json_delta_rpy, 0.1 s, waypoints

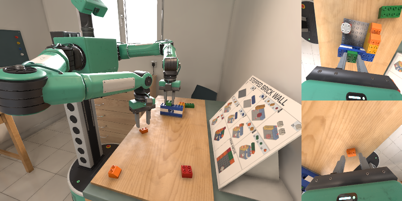R 479 -247 56, 0 0 -100, -67 -75 -1, 44. L 564 -43 95, 1 -1 -100, 100 -4 1, 31. Base. Camera 690 -795 406, -28 89 -37, 96 30 -1

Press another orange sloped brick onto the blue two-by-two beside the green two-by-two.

{"right": {"position": {"x": 0.0, "y": 0.0, "z": -26.0}, "rotation": {"roll": 0.0, "pitch": 0.0, "yaw": 0.4}}, "left": {"position": {"x": 0.0, "y": 0.0, "z": -12.0}, "rotation": {"roll": 0.2, "pitch": 0.5, "yaw": -0.5}, "grip": 0.19}, "base": {"forward": 0.3, "left": 0.2, "turn_left": 0.0}}
